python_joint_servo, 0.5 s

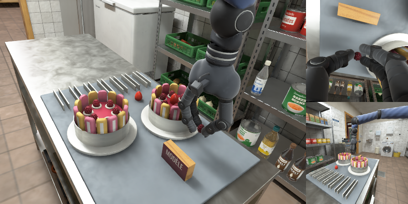R joints 111 38 -122 107 -66 9 63, 759 -230 99, 3 2 -100, -6 100 2, 10, tips 0 -17 176, 15 13 177, -15 18 178. Torso joints 649. Base. Camera 370 -438 434, 59 59 -55, 74 -66 9
arm.servo_j([1.937, 0.667, -2.125, 1.860, -1.159, 0.160, 1.091])
arm.gripper.move(0.010)
arm.move_thumb(0.000, -0.017, 0.176)
arm.move_index(0.015, 0.013, 0.177)
arm.move_middle(-0.015, 0.018, 0.178)
torso.move(0.649)
base.move(0.000, 0.000, 0.000)

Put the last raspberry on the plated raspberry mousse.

arm.servo_j([1.936, 0.579, -1.993, 2.033, -1.293, 0.115, 2.019])
arm.gripper.move(0.000)
arm.move_thumb(0.000, -0.013, 0.175)
arm.move_index(0.015, 0.013, 0.176)
arm.move_middle(-0.015, 0.012, 0.176)
